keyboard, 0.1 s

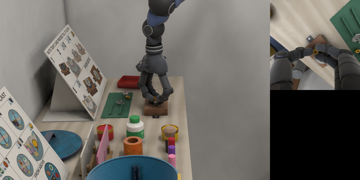R 47 605 1484, 0 100 -1, -65 1 76, 5, tips 0 -17 158, 15 10 160, -15 10 160. Base. Camera 1459, -2 36 93, 100 5 0

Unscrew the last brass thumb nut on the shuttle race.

> f1 e1 z5 thumb 0 -1 0 index 0 2 0 middle 0 2 0
